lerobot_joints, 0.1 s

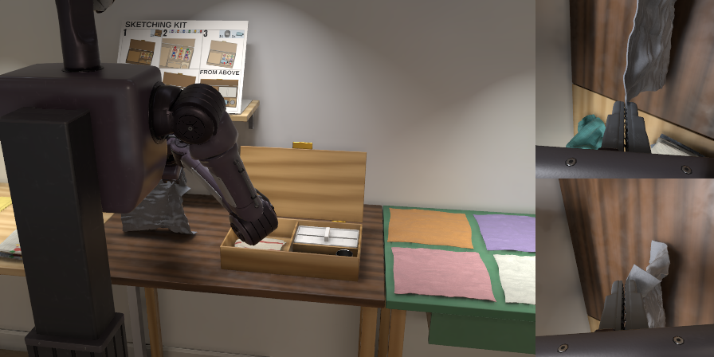R joints 16 20 -43 120 -18 -91 155, 479 -41 206, 59 0 -80, -80 0 -59, 2. L joints 67 52 -79 125 -75 -49 62, 482 161 210, 59 0 -81, -81 0 -59, 2. Torso joints 819. Base. Camera -1003 -557 814, 92 16 -36, 17 -99 -1
{"right_j1.pos": 15.6, "right_j2.pos": 20.3, "right_j3.pos": -42.8, "right_j4.pos": 120.3, "right_j5.pos": -18.1, "right_j6.pos": -91.5, "right_j7.pos": 154.6, "right_grip.pos": 1, "left_j1.pos": 67.3, "left_j2.pos": 52.4, "left_j3.pos": -79.3, "left_j4.pos": 124.9, "left_j5.pos": -74.8, "left_j6.pos": -49.0, "left_j7.pos": 61.9, "left_grip.pos": 1, "t1.pos": 819.1, "forward.pos": 0.0, "left.pos": 0.0, "turn_left.pos": 0.0}

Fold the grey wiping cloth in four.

{"right_j1.pos": 13.4, "right_j2.pos": 21.4, "right_j3.pos": -44.1, "right_j4.pos": 121.8, "right_j5.pos": -17.3, "right_j6.pos": -91.9, "right_j7.pos": 155.5, "right_grip.pos": 1, "left_j1.pos": 65.7, "left_j2.pos": 52.9, "left_j3.pos": -80.2, "left_j4.pos": 126.9, "left_j5.pos": -75.8, "left_j6.pos": -49.8, "left_j7.pos": 64.0, "left_grip.pos": 0, "t1.pos": 819.1, "forward.pos": 0.0, "left.pos": -0.2, "turn_left.pos": 0.0}
